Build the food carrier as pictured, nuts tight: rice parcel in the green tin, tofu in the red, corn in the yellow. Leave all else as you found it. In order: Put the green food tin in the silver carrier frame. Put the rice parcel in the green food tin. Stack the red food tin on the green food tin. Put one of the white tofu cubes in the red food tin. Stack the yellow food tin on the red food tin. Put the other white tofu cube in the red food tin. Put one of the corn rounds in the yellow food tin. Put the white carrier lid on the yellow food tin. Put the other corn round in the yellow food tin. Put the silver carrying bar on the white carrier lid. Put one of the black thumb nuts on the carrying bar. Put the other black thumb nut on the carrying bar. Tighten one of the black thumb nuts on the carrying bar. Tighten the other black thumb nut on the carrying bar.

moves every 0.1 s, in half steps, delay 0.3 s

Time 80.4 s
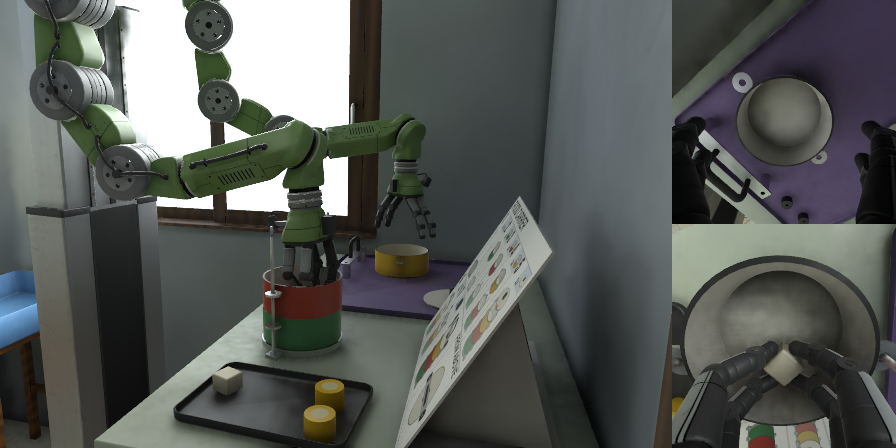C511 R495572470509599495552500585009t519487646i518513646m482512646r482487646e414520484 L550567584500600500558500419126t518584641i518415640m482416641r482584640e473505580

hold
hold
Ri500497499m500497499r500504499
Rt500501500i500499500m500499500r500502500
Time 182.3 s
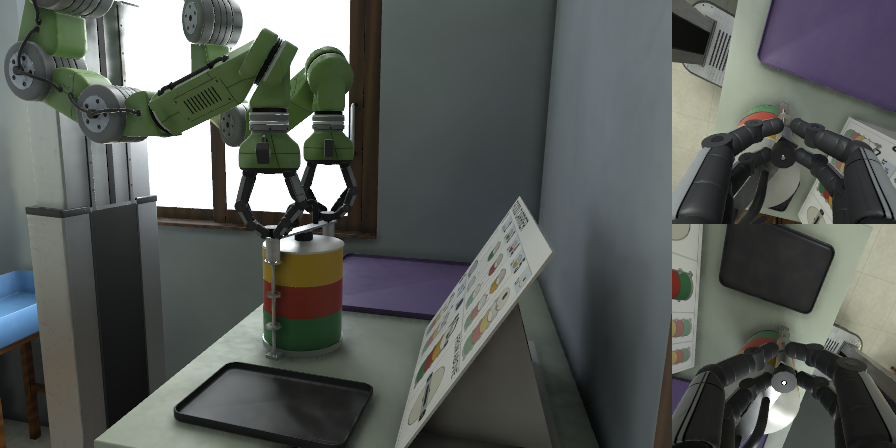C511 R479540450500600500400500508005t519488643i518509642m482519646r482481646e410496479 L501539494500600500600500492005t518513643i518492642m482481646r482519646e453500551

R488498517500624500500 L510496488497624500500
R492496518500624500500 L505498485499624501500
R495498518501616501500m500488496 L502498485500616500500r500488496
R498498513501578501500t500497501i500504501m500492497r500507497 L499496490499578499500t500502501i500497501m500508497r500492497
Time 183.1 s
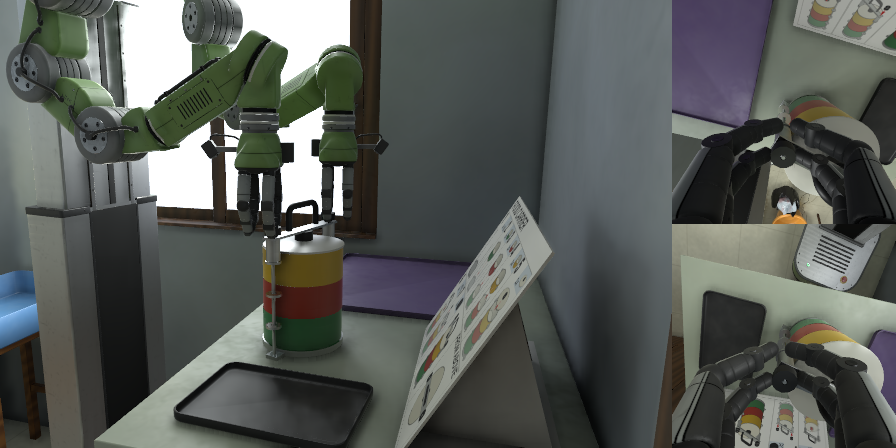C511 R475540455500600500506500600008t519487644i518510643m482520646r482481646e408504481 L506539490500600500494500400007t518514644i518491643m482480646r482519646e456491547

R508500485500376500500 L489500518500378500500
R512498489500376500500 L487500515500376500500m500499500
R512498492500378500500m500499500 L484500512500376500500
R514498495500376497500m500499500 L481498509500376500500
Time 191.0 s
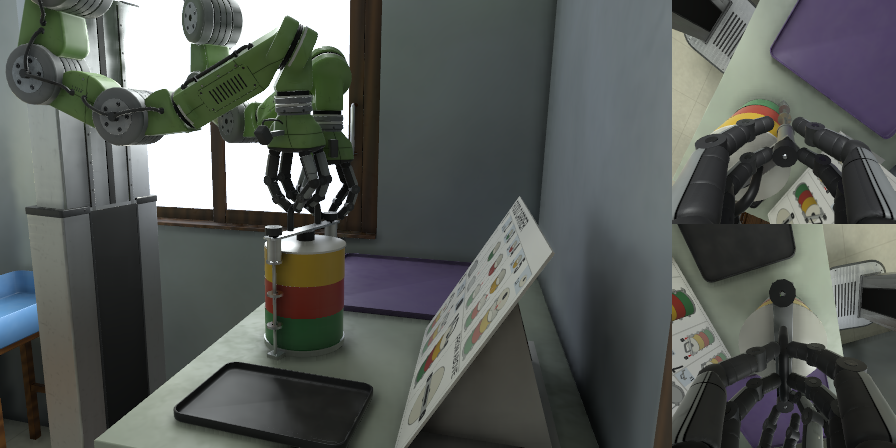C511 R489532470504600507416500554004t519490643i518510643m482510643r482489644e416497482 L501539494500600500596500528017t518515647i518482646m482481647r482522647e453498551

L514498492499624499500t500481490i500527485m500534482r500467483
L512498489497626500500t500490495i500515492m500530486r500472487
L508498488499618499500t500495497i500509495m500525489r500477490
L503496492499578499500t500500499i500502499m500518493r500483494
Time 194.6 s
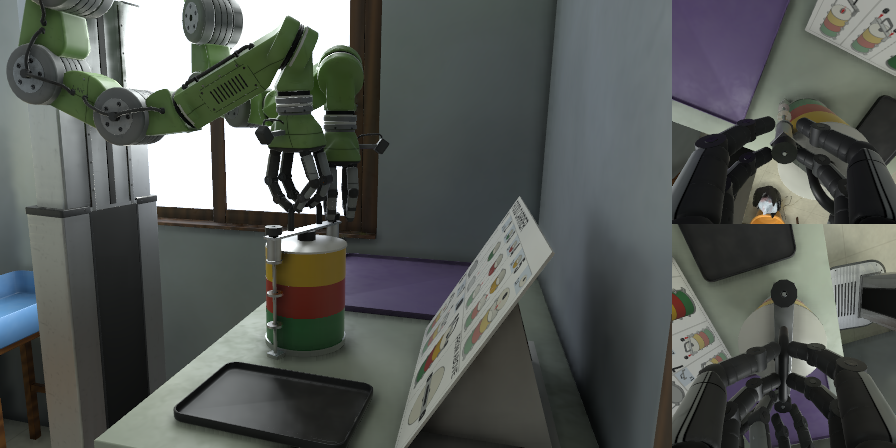C511 R489532470504600507416500554004t519490643i518510643m482509643r482489644e416497482 L506540490500600500511500401024t518521646i518481646m482480646r482521646e456489548

Lt500499500i500501500
Rt500516492i500474486m500476486r500528484 L499498501500494500500
Rt500505498i500491496m500491496r500510496 L501496504500470500500
Rt500499500i500501500m500501500r500500501 L504494510500440500500
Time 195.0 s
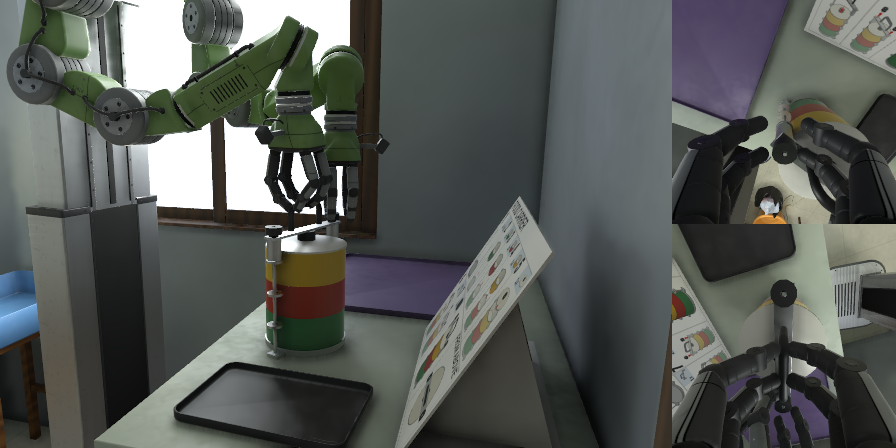C511 R489532470504600507416500554004t519490643i518510643m482509643r482489644e416497482 L506539490500600500510500400032t518524647i518476647m482476646r482524647e456489548

Rt500499500r500499500 L501490513500422500500
R496498498t500501499i500499499m500499499r500501499 L494488514500418500500
R488502487497500500500t500500499i500499499m500499499r500501499 L490486512500416500500
R476508468496502501500t500497500i500502500m500503500r500498500 L487486507500420500500t500497500i500503500m500502500r500497500
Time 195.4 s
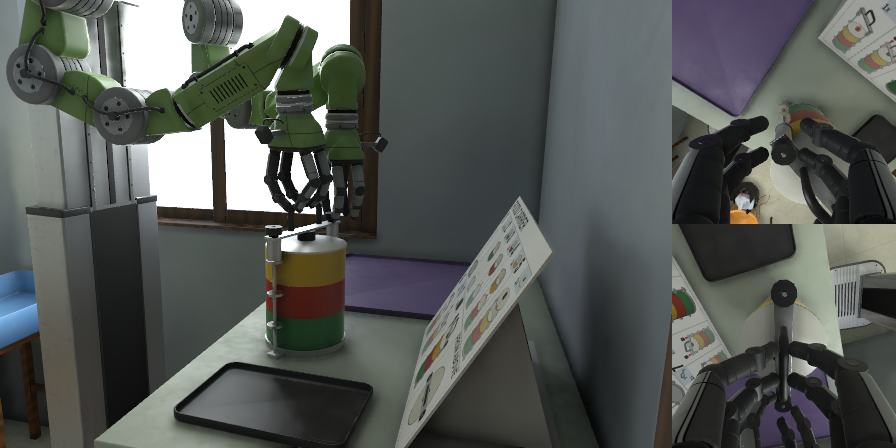C511 R489532470504600507415500553008t519488644i518512644m482511644r482487645e416497482 L507539492500600500537500407031t518523647i518476647m482476646r482524647e457490548

R462512448493502504500t500491501i500508501m500509501r500492500 L478486482499450501500t500495500i500505500m500505500r500495500
R453516432493504507500t500491502i500510502m500512502r500490501 L463486455496480504500
R454516433493504507500t500493502i500508502m500509502r500492501 L453482435493498507500t500498499i500504499m500503499r500497499
R461514443493498504500t500497502 L450480429491500505500t500491497i500513496m500512496r500488496
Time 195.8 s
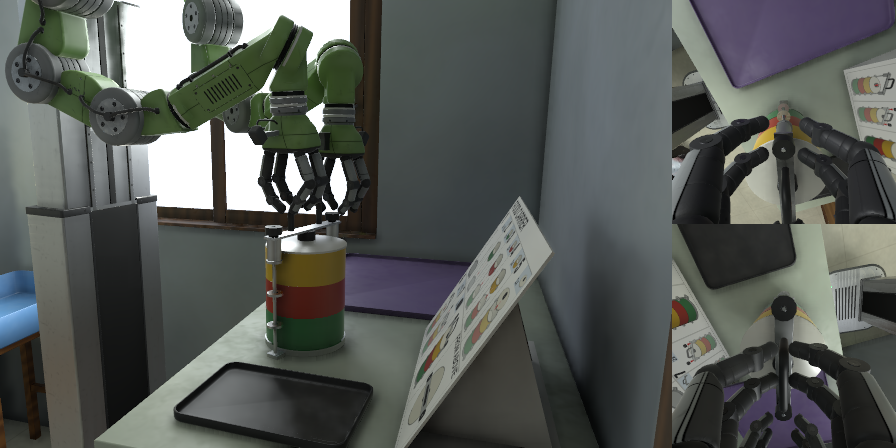C511 R487533467504600506416500554009t519487643i518513644m482512644r482486645e414497481 L506536493500600500578500437029t518523647i518477647m482476646r482523646e456492550

R481514465494470503500t500498501i500502501r500499501 L457482439493500504500t501500500i500501500m500501500r500499500
R501514486497438500500m500501501 L469488458494500503500t500500501i500500501m500499501r500501501
R510512499499422501500 L485494481t500499502i500501502m500500502r500500502
R511510503499418499500 L494498497497500503500
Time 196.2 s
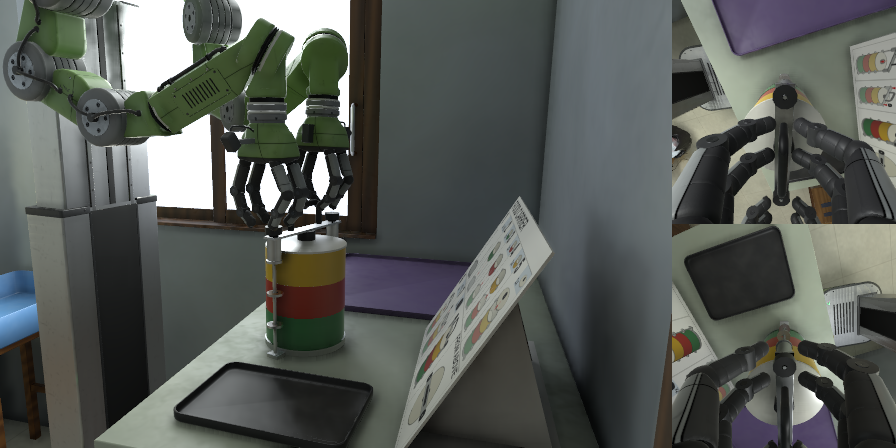C511 R478536452501600501415500553029t519478646i518522646m482523646r482477646e410497480 L496533479497600495583500444012t518515645i518487645m482485644r482514645e455492544

R513506505499418499500 Lt500495500i500505500m500504500r500496500
R510504505500424500500 Lt500494500i500505500m500504500r500495500
R507500502500452500500 Lt500494500i500501500m500504500r500495500
Re496472501 L499498501t500500499m500504500r500495500e499484501
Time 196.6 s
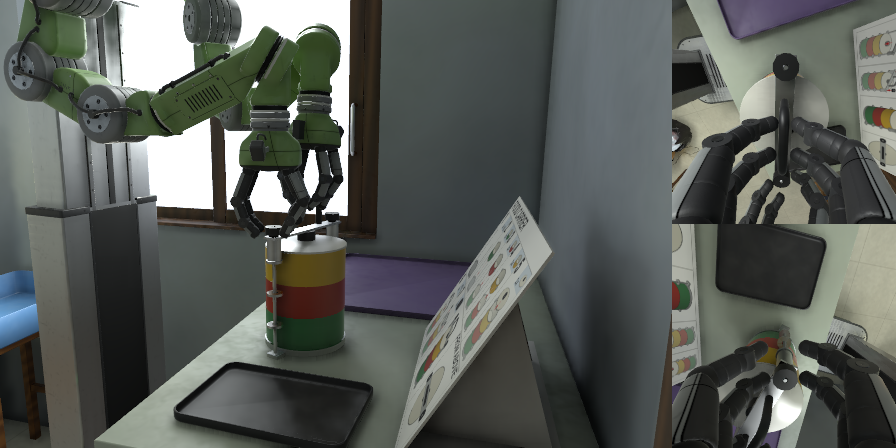C511 R480539451500600500400500501030t519477646i518523646m482524647r482477646e410496479 L493532475495600493583500445011t518514647i518487647m482485646r482514646e455491541

R499498501 Lt500493496i500511495m500508496r500492496
R497498503499500499500 Lt500482490i500529485m500525487r500477487
Lt500472484i500541473m500538475r500464475
Lt500470481i500542470m500539472r500461472
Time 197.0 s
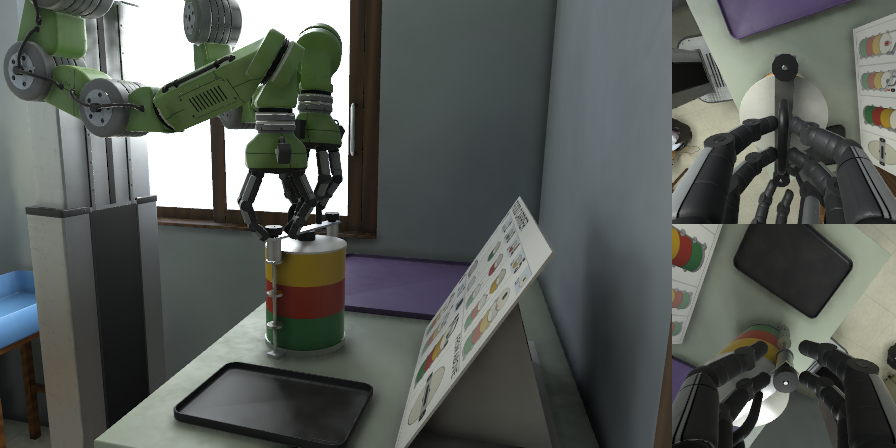C511 R481540451500600500404500472030t519477646i518523646m482524647r482477646e411493479 L493532475495600493583500444008t518511648i518487648m482487647r482511647e455490542

Lm500539474
Lr500462473
Lt500471482
L499494501m500538473
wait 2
R497498503500498500500t500505500i500496500m500495500r500505500
R498498504500496500500t500509500
R498498504500496500500t500504500i500496500m500495500r500505500
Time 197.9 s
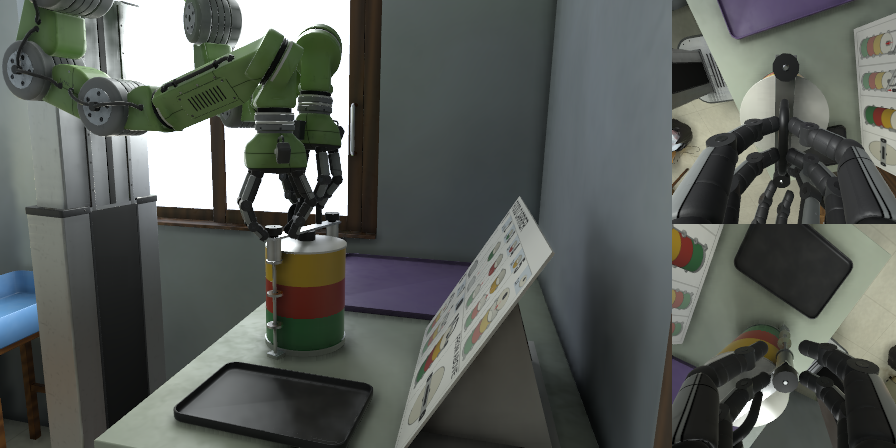C511 R481540451500600500404500472030t519477646i518523646m482524647r482477646e411493480 L493532475495600493583500444004t518510646i518490646m482489645r482509645e455489542

R497498503500504500500t500504500i500496500m500500499r500500501
R490498501500546500500i500496501r500499500
R484498501500594500500t500503500i500496500m500500499
R481498504500620500500t500502499i500496498m500493498r500508497e491514503
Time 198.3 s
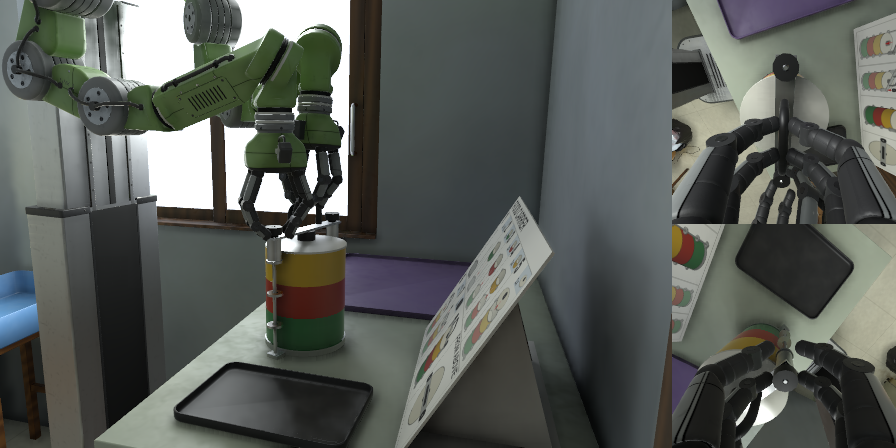C511 R481539451500600500404500470020t519483646i518519646m482522647r482480647e411493480 L493532475495600493583500444004t518510646i518490646m482489645r482509646e455489542

R480498508500624500500t500511495i500483492m500479493r500522492e490512504
R481498512500624500500t500520490i500472485m500467485r500533484
R484498515500626500500t500522488i500469482m500461479r500540478
R488498517500626500500t500514492i500480488m500466482r500536481e494512505
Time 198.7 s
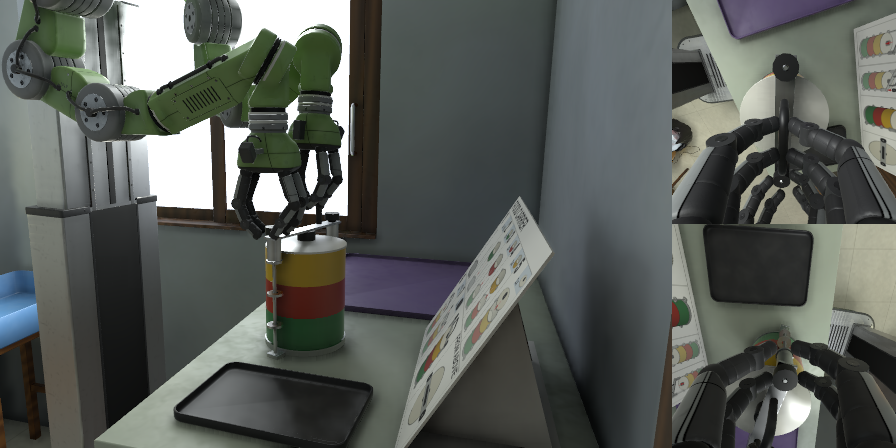C511 R478539452500600500406500534011t519487646i518514645m482521646r482481646e409495480 L493532475495600493583500444004t518510646i518490646m482489645r482509646e455489542

R492498518501618501500t500509494i500486492m500471486r500531485e496500504
R494498514501578501500t500503498i500495497m500478491r500523490e499496501
R497498508500534500500t500491502i500510503m500493498r500507497
R498498504500510500500t500482503i500521505m500503500r500496500 L498494504500498500500
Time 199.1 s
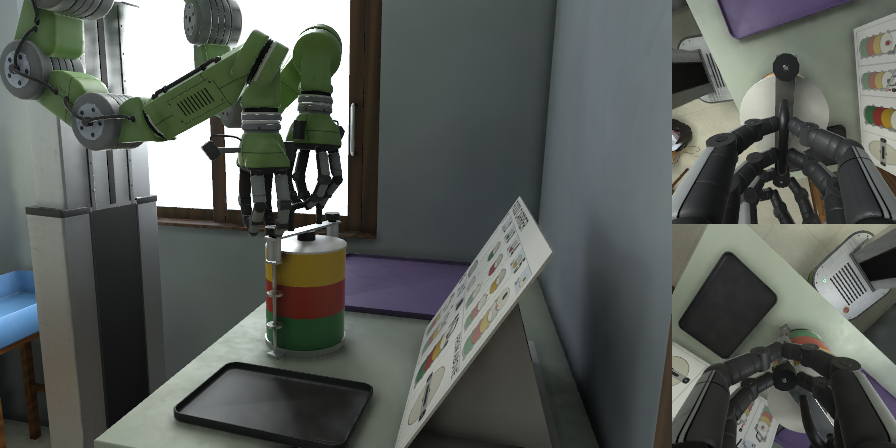C511 R476540454500600500467500594000t519494643i518504641m482519646r482482646e407499481 L493532475495600493583500444004t518510646i518490646m482489645r482509645e455490542

R497498503500498500500t500487503i500517505m500501500r500499500
R499498496500464500500t500490502i500513503m500504500r500496500
R500498492500426500500t500497501m500503501
R503498489500404500500m500503501
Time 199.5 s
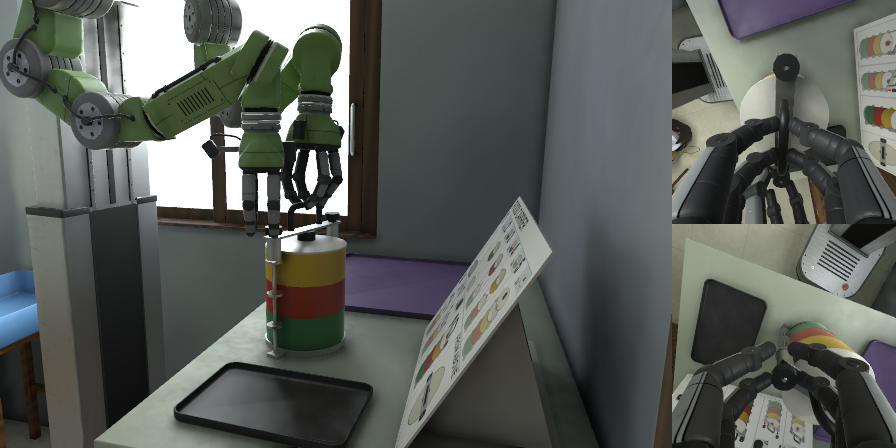C511 R476539455500600500492500600019t519481645i518516645m482521646r482479646e406499482 L493532475495600493583500445004t518510646i518490646m482489645r482509645e455489542

R505498490500400500500i500501500m500501500r500499500
R509498492499400499500
R510498493499400499500t500501500i500499500m500499500r500501500
R513498496500400500500
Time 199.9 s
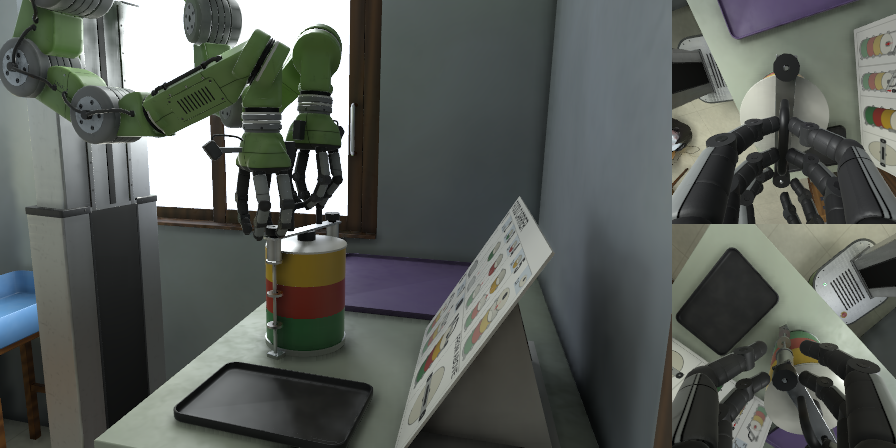C511 R476540453500600500443500582032t519476646i518524646m482524647r482476646e407496481 L493532475495600493583500445004t518510646i518490646m482489645r482509645e455489542

R513498499500400500500
R513498502499400499500e513492496
R511498503499406499500t500502500i500498500m500497500r500502500e513504496
R508496503500438500500t500507500i500495500m500495500r500504500e510506496
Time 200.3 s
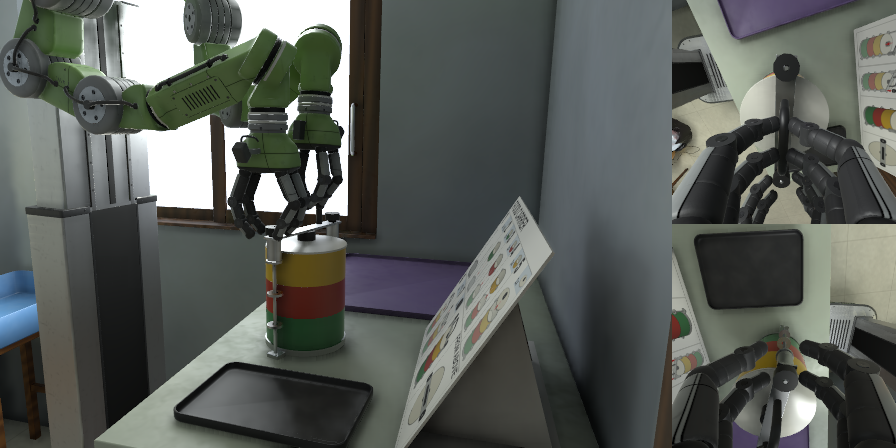C511 R478540451500600500406499534031t519477646i518524646m482523647r482477646e409492480 L493532475495600493583500445004t518510646i518490646m482489645r482509645e455489542

R503498503500474500500t500504500m500495500r500504500
R500498503500492500500t500504500i500495500m500500499r500504500 L499494501
R497498503499504499500t500504500i500495500m500500499r500499500
R490498501499546499500i500495500r500499500
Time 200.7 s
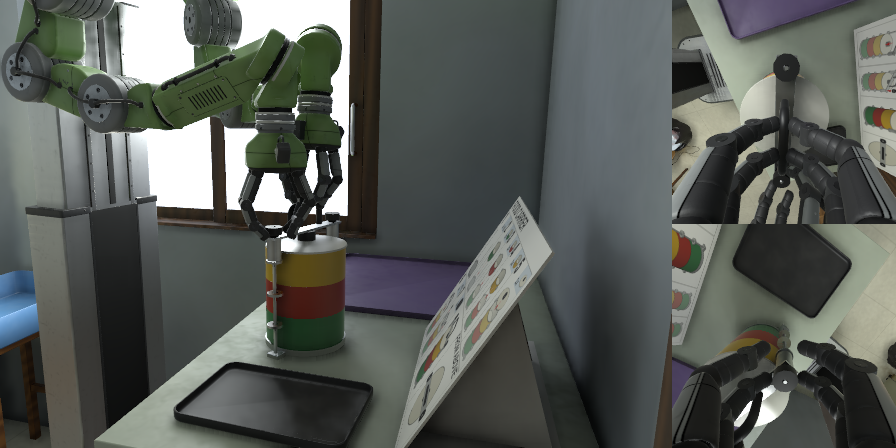C511 R481539451499600500404499472024t519481646i518521646m482521647r482479646e411492480 L493532475495600493583500445004t518510646i518490646m482489645r482509645e455490542

R483498502500594500500t500505498i500492497m500488497r500510497
R480498505500620500500t500514494i500478490m500473490r500526490 Lt500471483m500539473
R480500508500626500500t500523488i500468481m500461480r500538480
R481500509500626500500t500520489i500473483m500461478r500539478
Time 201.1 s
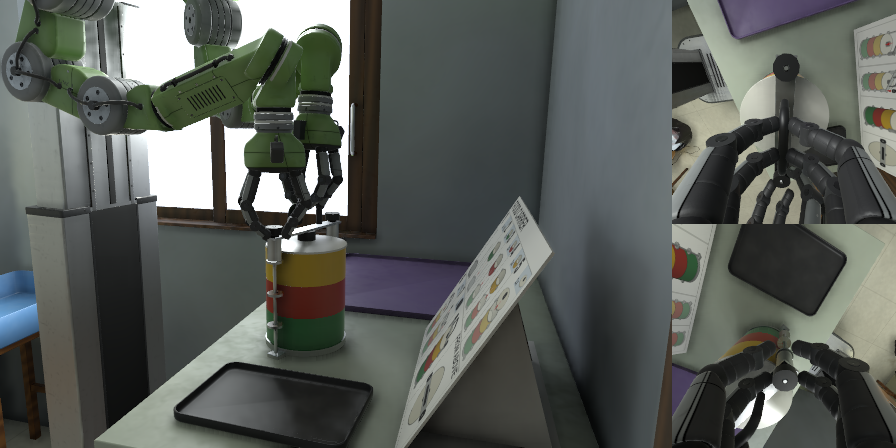C511 R481539451500600500402500482015t519485646i518516646m482522647r482479647e410492480 L493532475495600493583500445004t518510646i518490646m482489645r482509645e455490542

R484498512500626500500t500513493i500482490m500466483r500534483
R485498516500624500500t500505496i500492495m500475489r500525489e491508505
R489498518500618500500t500501498i500497498m500480492r500520492e491498505 L498494504
R492498512500580500500t500497500i500503501m500486495r500515495
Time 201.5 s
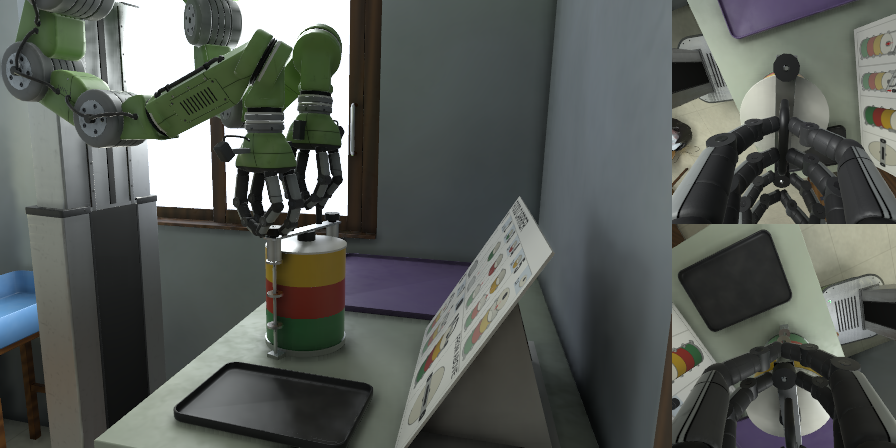C511 R477540452500600500422500563000t519493643i518503641m482518646r482482646e408498481 L493532475495600493583500445004t518510646i518490646m482489645r482509646e455490542

R496498507500536500500t500489503i500514504m500497499r500504499
R497498503501510501500t500484504i500521505m500504500r500496500
R499498501501498501500t500489503i500515504m500501500r500498500
R500498497500462500500t499493501i500510502m500503500r500496500
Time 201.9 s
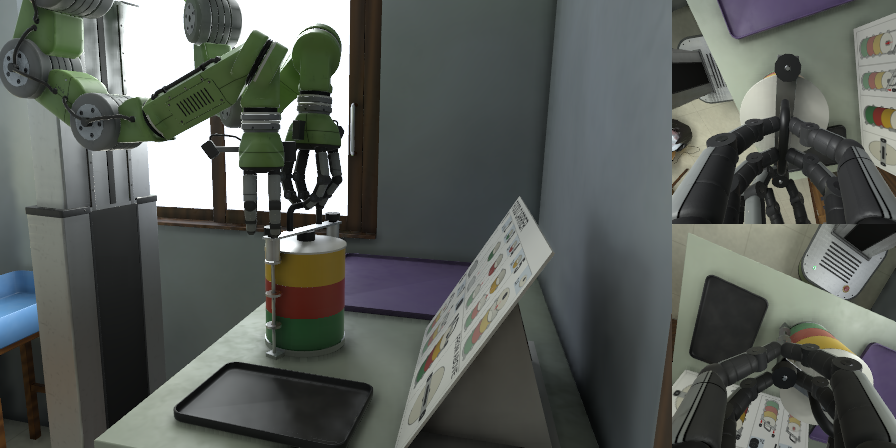C511 R476539455501600500490500599000t519490643i518505642m482519646r482481646e406499482 L493532475495600493583500444004t518510646i518490646m482489646r482509645e455489542

R502498493499426499500t499498500
R503500492499404499500t500499500i500502500m500502500r500498500
R506498489500400500500
R507498490499400501500i500499500
